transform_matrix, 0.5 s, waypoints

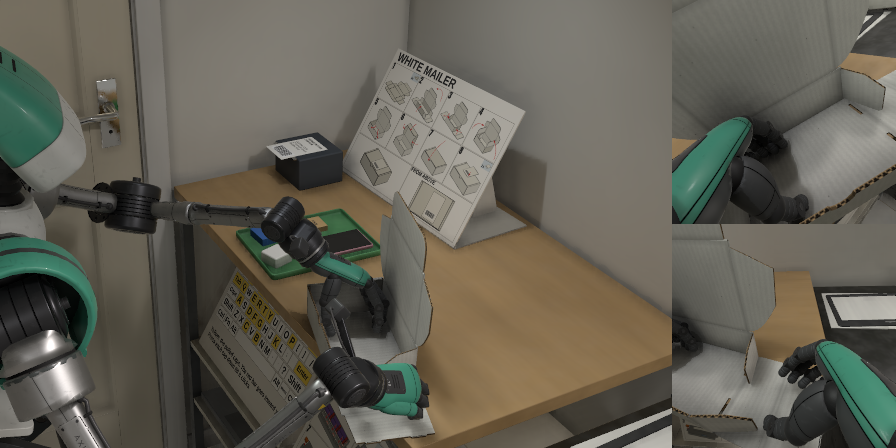R 569 -293 866, 9 61 -79, 99 -16 0, 49, tips 15 15 125, 21 79 125, 4 79 125, -13 79 121, -27 81 109. L 618 -80 839, -3 -28 -96, -95 29 -6, 63, tips 18 -9 124, 21 -87 125, 4 -87 125, -12 -90 121, -27 -89 109. Base. Camera -12 -1390 1834, 36 80 -48, 92 -40 2
right matrix: 0.126 0.988 0.093 0.569 0.780 -0.157 0.605 -0.293 0.613 -0.004 -0.790 0.866; gripper: 0.049; thumb: 0.015 0.015 0.125; index: 0.021 0.079 0.125; middle: 0.004 0.079 0.125; ring: -0.013 0.079 0.121; little: -0.027 0.081 0.109
left matrix: -0.297 -0.954 -0.031 0.618 -0.914 0.294 -0.281 -0.080 0.277 -0.056 -0.959 0.839; gripper: 0.063; thumb: 0.018 -0.009 0.124; index: 0.021 -0.087 0.125; middle: 0.004 -0.087 0.125; ring: -0.012 -0.090 0.121; little: -0.027 -0.089 0.109
base: 0.000 0.000 0.000

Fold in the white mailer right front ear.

right matrix: 0.127 0.988 0.090 0.554 0.780 -0.156 0.606 -0.253 0.613 -0.007 -0.790 0.860; thumb: 0.015 0.015 0.124
left matrix: -0.294 -0.955 -0.042 0.617 -0.914 0.294 -0.280 -0.079 0.280 -0.044 -0.959 0.828; gripper: 0.066; thumb: 0.015 -0.007 0.124; middle: 0.004 -0.088 0.125; ring: -0.013 -0.088 0.122; little: -0.028 -0.091 0.108
